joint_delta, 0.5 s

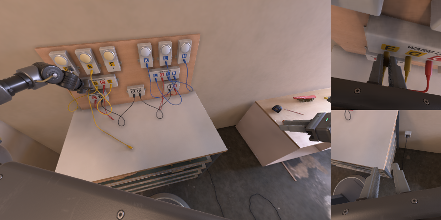R joints 76 82 -72 119 -54 8 81, 484 -390 334, 44 48 -75, 74 -67 1, 25. L joints 75 70 -86 84 -45 -27 119, 613 616 235, 59 27 -76, 42 -91 0, 12. Torso joints 875. Base. Head 12 50. Camera 122 14 746, 63 14 -76, 21 -98 0

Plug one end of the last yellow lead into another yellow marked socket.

R501496500498498499501500 L494497504494508497498489 B500500500
